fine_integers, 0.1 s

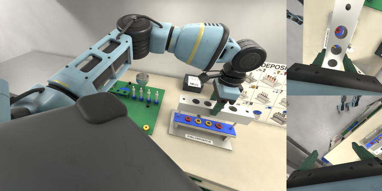R 349 -314 1304, 0 0 -100, 0 100 0, 110. L 524 107 1066, 0 0 -100, 85 52 0, 52. Base. Head 48 43. Camera 116 62 1409, 49 55 -68, 75 -67 0
34927,-31401,130433,-12,-31410,-61,11000,52437,10703,106614,-15314,-27369,-12,5194,0,0,0,8423,7444

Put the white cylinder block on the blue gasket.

34883,-31392,130449,-12,-31413,-62,11000,52437,10702,106314,-15311,-27371,-27,3965,-7,4,3,8409,7447
